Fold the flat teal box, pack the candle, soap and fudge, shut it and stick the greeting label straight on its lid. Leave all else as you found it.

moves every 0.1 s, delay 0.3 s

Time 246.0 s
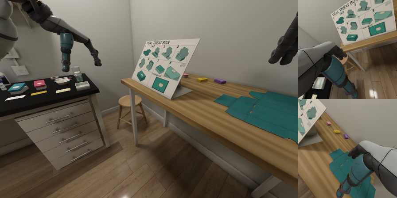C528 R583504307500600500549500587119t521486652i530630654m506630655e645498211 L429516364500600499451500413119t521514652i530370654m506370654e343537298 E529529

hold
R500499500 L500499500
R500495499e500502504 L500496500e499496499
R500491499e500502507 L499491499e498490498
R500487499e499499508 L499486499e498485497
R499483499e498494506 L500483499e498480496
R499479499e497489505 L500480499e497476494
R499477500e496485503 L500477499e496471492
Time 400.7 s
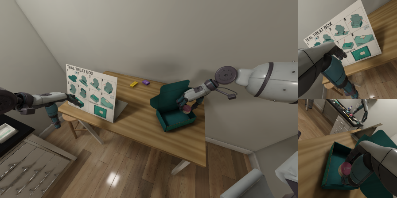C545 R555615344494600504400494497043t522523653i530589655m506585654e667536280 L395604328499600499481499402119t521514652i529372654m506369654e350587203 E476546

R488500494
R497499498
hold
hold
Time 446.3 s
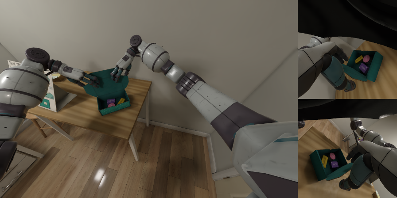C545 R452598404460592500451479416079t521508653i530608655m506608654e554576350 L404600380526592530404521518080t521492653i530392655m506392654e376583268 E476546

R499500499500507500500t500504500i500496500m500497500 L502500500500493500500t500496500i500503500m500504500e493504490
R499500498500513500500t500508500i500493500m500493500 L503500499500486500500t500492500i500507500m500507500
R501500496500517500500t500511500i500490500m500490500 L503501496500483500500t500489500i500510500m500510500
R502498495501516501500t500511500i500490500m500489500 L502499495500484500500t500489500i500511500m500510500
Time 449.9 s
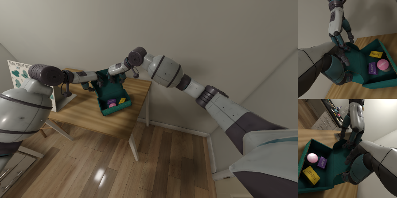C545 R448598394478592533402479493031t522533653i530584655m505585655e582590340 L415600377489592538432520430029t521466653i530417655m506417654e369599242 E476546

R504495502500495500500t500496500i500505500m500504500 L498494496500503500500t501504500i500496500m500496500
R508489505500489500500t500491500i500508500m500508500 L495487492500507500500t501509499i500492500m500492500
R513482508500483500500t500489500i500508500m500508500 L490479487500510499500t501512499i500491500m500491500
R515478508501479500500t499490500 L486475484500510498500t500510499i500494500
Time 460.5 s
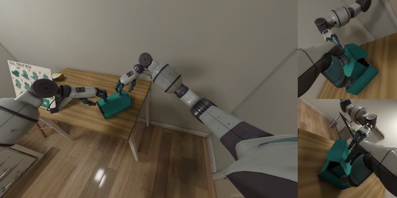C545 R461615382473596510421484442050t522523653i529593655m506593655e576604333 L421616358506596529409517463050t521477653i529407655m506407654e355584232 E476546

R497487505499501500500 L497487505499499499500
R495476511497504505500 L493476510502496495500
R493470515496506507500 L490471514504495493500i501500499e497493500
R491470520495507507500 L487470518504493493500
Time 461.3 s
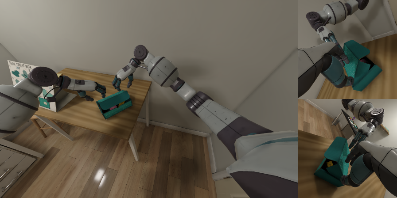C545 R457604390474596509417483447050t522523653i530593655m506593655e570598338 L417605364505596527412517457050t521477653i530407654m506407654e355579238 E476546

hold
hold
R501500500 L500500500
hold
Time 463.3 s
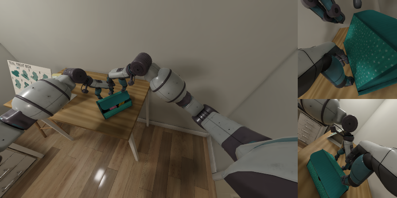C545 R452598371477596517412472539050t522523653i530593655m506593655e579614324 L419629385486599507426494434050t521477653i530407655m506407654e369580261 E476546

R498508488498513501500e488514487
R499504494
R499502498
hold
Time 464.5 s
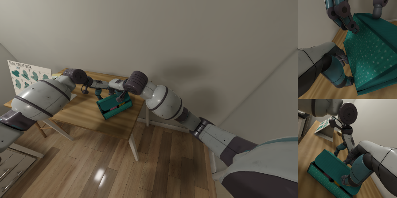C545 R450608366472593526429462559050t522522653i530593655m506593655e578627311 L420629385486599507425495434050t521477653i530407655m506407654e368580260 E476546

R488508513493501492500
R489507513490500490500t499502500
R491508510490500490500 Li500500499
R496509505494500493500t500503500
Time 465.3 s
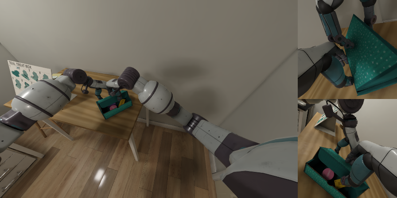C545 R446615372486598513425481564051t521521653i530593655m506593655e568623318 L420629385487599507426495433050t521477653i530407654m506407654e369580260 E476546

R505509494504500505500 L500500500
R503506496m500498499
hold
Rt500504499i499497500m500497499
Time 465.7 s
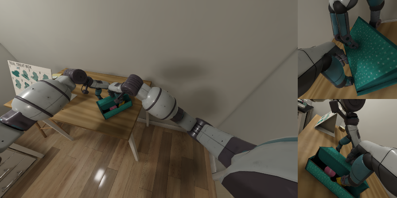C545 R448618369479596520427471562052t521522654i530595655m506595655e574627312 L420629385487599507426495433050t521477653i530407654m506407654e369580260 E476546

Rm500496499
hold
R500501499498500498500
R501501498496500495500i500496499
R501501498493500492500m500495499
R501501497490500489500
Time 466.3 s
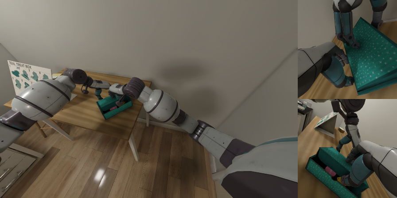C545 R448619369479596520427471562052t521523653i529595655m506595654e575628311 L420629385487599507426495433050t521477653i530407654m506407654e369580260 E476546

R501501497488500487500m500495500
R501503496487500486500i501497500m500498500
R502507496488500487500t500509499i501495500
R502510496489499488500t500515498i501491499m501494499
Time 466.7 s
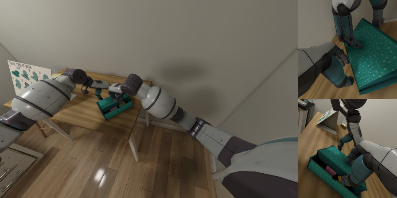C545 R449619368488599511425484565053t522521653i529595654m505595654e569624317 L420629385487599507426495433050t521477653i530407654m506407654e369580260 E476546

R501511497491499491500t500524496i500485498m501490498
R500507500t501518497i500488498m500493499
R500505500t499490502i500505501m500502501
Rt499484503i500511502
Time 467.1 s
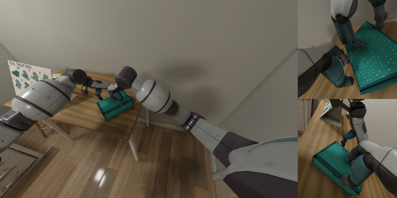C545 R450621366503600497424504565042t522529652i530590654m506593654e563620322 L420629385487599507426495433050t521477653i530407654m506407654e369580260 E476546

Rm500506502
Ri500510501m500505501
Ri500508501m500504501
R499500501i500508501m500504501 L499499501
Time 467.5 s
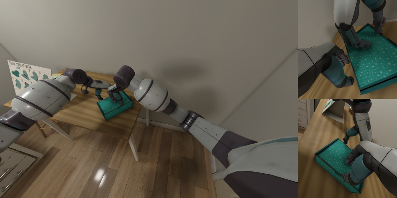C545 R450622366505600494424508565044t521526653i530588654m506591654e562620322 L419629385487599507426495433050t521477653i530407654m506407654e368580260 E476546

R500486501i500508501 L499486501
R500471501i500507501m500503501 L500472501
R499472501i500499500m500499500 L500462500
Ri500496500m500498500 L501466498
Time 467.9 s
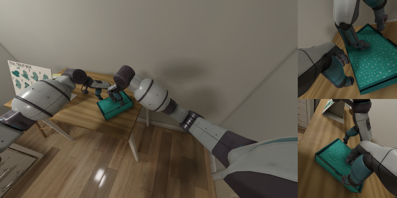C545 R450620365506600494424508565053t521523653i530596655m506595655e562619322 L420628385487599507426494433050t521477653i530407654m506407654e368579260 E476546

Ri500495499 L500477499
hold
hold
R500500500m500499499
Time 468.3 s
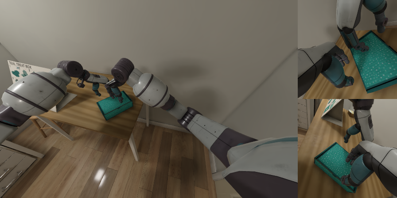C545 R450613366505600494424508565052t521523653i530595655m506594655e560617325 L420615385487599507426495433050t521477653i530407654m506407654e367574262 E476546

hold
hold
hold
Lt500504501i499495502m500505498
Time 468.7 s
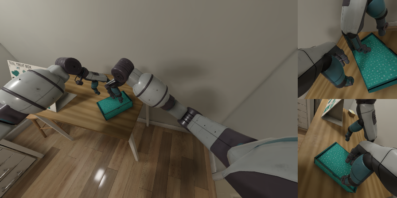C545 R450613366506600494425508565050t521522653i530593654m506593654e560617325 L420614385487599507426495433050t521477653i530407654m506407654e367574262 E476546

Lt500515502i497483503m500524484
Lt500526501i494476501m501533465
Lt500528498i493472496m503530448
Lt500522497i495481496m502515462
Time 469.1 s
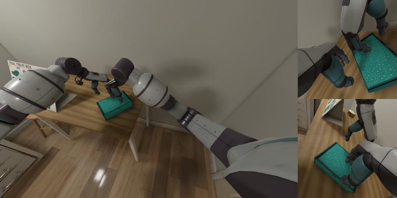C545 R450613366506600494425508565050t521522654i530593654m506593654e560617325 L420614385487599507426495433055t521483654i529399656m506416649e367574262 E476546

Lm501504477
Lm500501491
Lm500500495
R502499500 L499499499500499500500e497496499
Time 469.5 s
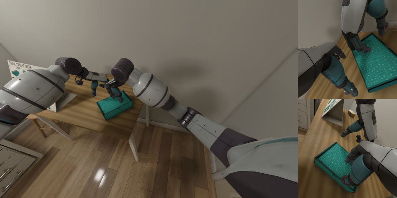C545 R450613366506600494425508565050t521522654i530593654m506593654e560617325 L420614385487599507426495433084t521513652i522371653m508446598e367574262 E476546

R510491502500499500500 L496494490500496499500
R520480504501498500500 L491488479500493498500
R530468506501497501500e523486510 L486482466500490497500
R537462505501497501500 L482478458499487497500
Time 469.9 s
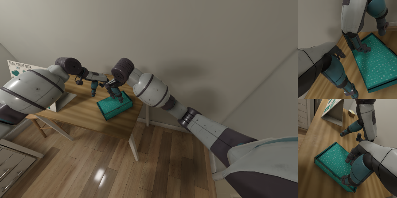C545 R453611366506600494424508564050t521522654i530593654m506593654e561616325 L419613382487599506428495431086t521514652i522371653m508446593e366573260 E476546

R542459507501497501500 L481476455499485496500
R542459507501496501500 L482477455499485496500
R541460508501496501500 L481477455499486496500
R541459508501496501500e539468514 L481477455498486496500
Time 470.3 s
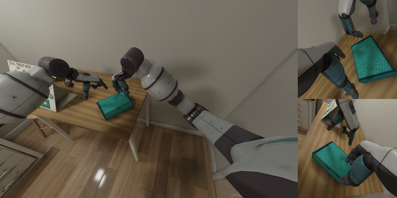C545 R467596368504600497421505561050t521522653i530593654m506593654e570610329 L412604366491599504442498419086t521514652i522371653m508446593e356571245 E476546

R542459508500496501500e542465513 L480476455498485496500
R543458508500496501500e545461512 L481477454498485497500
R542459507500496501500e543463508 L481476455499486497500
R541460507501497501500e537466505 L481478456499486496500
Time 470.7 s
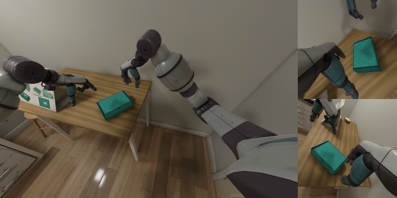C545 R482581371502600499418503557050t521522653i530593654m506593654e585600334 L405596350495600502457500410086t521514652i522371653m508446593e347567227 E476546

R534465507500497501500 L483480462499488496500
R526473505500498501500 L487486470498490497500
R515485504 L492492484
L497497495
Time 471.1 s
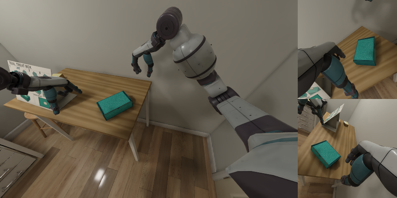C545 R499564374500600500415500553050t521522654i530593654m506593654e599588336 L397586332499600501477501403086t521514652i522371653m508446593e342560208 E476546

L500500501499500500500
hold
hold
hold
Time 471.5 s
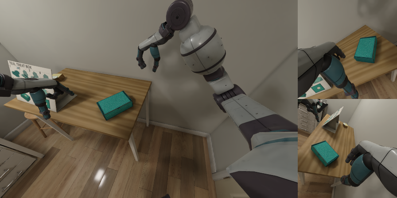C545 R501562374500600500415500552050t521523653i530593654m506593654e601585336 L396584329500600500480500402086t521514652i522371653m508446593e341558204 E476546

B501502500
R500500500 B502504499
B504507499
L499501500 B505509499
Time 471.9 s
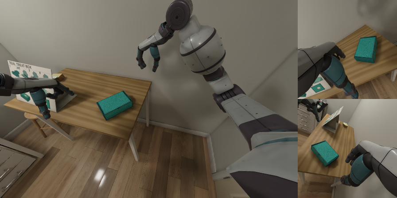C545 R501562374500600500415500553050t521522653i530593654m506593654e601585336 L396584329500600500480500402086t521514652i522371653m508446593e341558204 E476546

B507511499
B508513498
B509516497
B510518497
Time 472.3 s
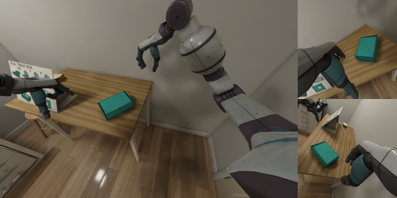C545 R501562374500600500415500553050t521523653i530593654m506593654e601585336 L396584329500600500480500402086t521514652i522371653m508446593e341558204 E476546

B512520497
B513522497
B514524497
B515525497
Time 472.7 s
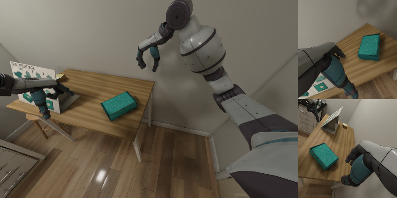C545 R501562374500600500415500553050t521522654i530593654m506593654e602585336 L396584329500600500480500402086t521514652i522371653m508446593e342558204 E476546

B517527496
B518529496
B519531496
B519533496
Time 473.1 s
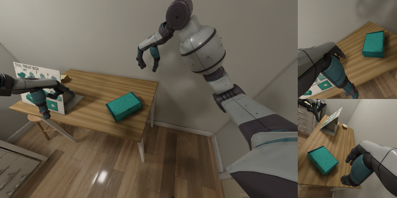C545 R501562374500600500415500553050t521523653i530593654m506593654e601585336 L396584329500600500480500402086t521514652i522371653m508446593e341558204 E476546

B520535495
B521536495
B522537495
B523538494
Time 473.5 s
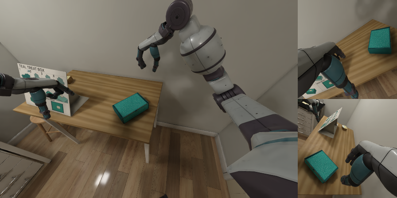C545 R501562374500600500415500553050t521522653i530593654m506593654e603585336 L396584329500600500480500402086t521514652i522371653m508446593e343558203 E476546

B523539494
B524540494
B524541495
B525542494
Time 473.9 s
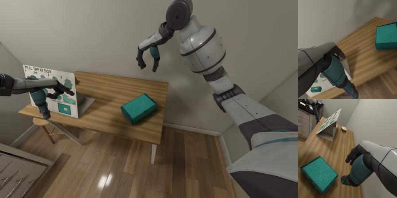C545 R501562374500600500415500553050t521522653i530593654m506593654e601585336 L396584329500600500480500402086t521514652i522371653m508446593e341558204 E476546

B525542494
B526543494
B526543494
B526544494
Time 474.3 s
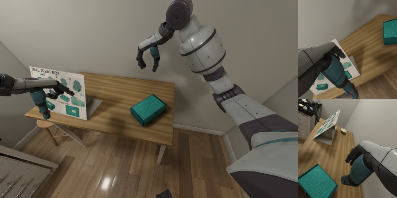C545 R501562374500600500415500553050t521522653i530593654m506593654e601585336 L396584329500600500480500402086t521514652i522371653m508446593e341558204 E476546

B526544494
B526544494
B526544494
B526544494
